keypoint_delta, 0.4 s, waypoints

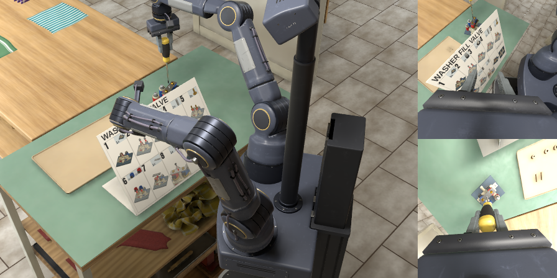R -188 1111 1695, 0 100 -1, -89 0 -46, 29. L -193 1043 1188, 17 74 65, 97 0 -26, 46. Base. Camera 1383, -2 68 73, 100 2 0

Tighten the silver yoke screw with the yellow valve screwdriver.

R501511501474500488525500514 L500500500
